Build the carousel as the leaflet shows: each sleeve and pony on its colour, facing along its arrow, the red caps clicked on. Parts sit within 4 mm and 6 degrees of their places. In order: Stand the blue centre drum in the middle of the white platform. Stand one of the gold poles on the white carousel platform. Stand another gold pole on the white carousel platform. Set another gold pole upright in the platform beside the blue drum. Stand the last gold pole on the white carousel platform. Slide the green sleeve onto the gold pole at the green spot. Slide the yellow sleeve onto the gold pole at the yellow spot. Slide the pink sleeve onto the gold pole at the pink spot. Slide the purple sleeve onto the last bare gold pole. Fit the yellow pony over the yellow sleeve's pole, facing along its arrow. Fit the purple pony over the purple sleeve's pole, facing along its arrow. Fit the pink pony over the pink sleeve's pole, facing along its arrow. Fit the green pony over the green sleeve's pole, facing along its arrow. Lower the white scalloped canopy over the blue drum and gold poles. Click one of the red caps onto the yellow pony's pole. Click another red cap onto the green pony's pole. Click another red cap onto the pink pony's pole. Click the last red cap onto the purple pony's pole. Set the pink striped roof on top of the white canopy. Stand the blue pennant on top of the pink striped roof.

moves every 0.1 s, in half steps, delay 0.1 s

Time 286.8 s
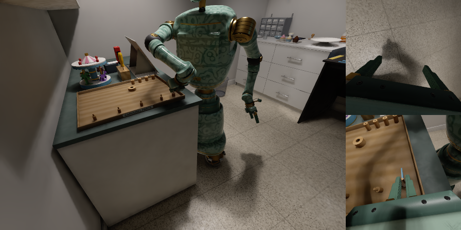C534 R495598459467570563588499548009e472536479 L659700509534589469489471405110e639579526

R502500500500500500497
hold
R500500502500500500497
hold
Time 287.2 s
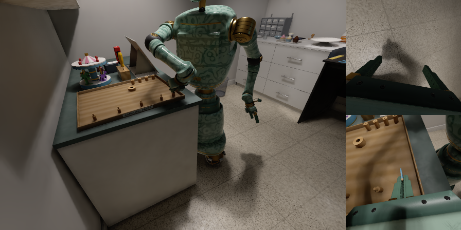C534 R495598459466570563588500548004e473536479 L659700509534589469489471405110e639579526

R500494500
R500476502500498500505
R493458505
R476450513e475448505
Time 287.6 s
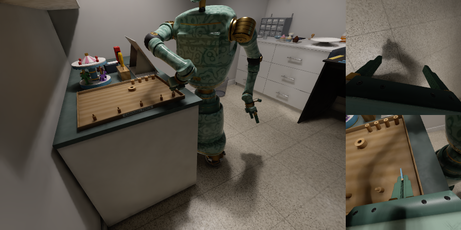C534 R495595459466570562587500548004e472534479 L659700509534589469489471405110e639579526

R455448523e458438515
R429450536e436434531
R410450546502502500500e420444545
R401452549
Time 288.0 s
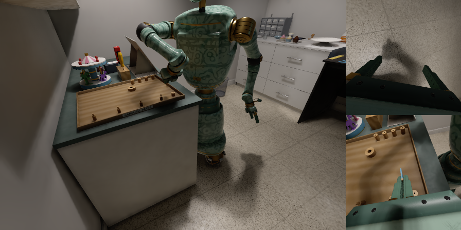C534 R484585464466571562587500549004e463523483 L659700509534589469489471405110e639579526

R400456548502502500500
R397460550502502502500
R395462550
R395464550
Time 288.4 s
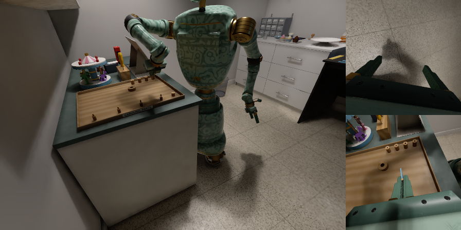C534 R460575475466570563588500547004e443510499 L659700509534589469489471405110e639579526

R395464550502502500500
R395464552
R395466552500502502500
R395466554
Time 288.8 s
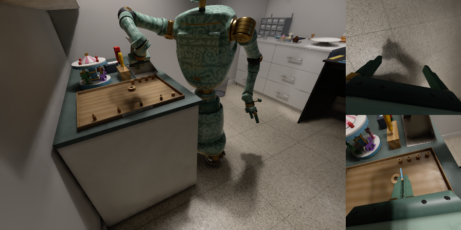C534 R442569484467570563589500546004e436504510 L659700509534589469489471405110e639579526

R397464554
R397462554
R399464554502502502500e484478565
R397464554e484486565
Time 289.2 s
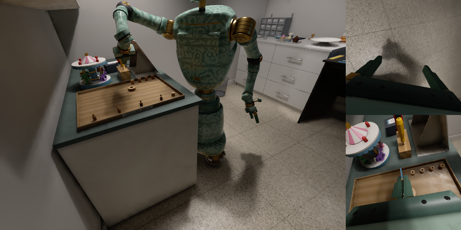C534 R421562495467570563589500546004e430497526 L659700509534589469489471405110e639579526

R397462556
R397460556
R397462556502502502500
R397464554
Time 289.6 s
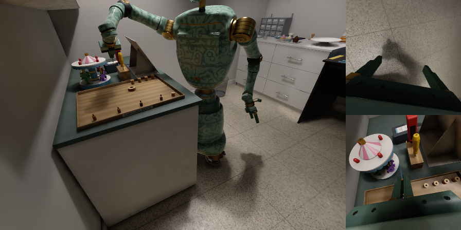C534 R400554506468570564590500545004e428493538 L659700509534589469489471405110e639579526

R397464554
R397464556
R394466558502500502500
R395470556
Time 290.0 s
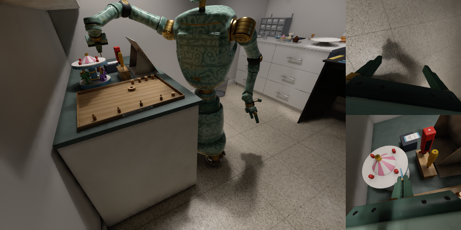C534 R379547517469570564590500543004e426494546 L659700509534589469489471405110e639579526

R395474554502500502500
R397476554
R405480549
R427486538e488534478
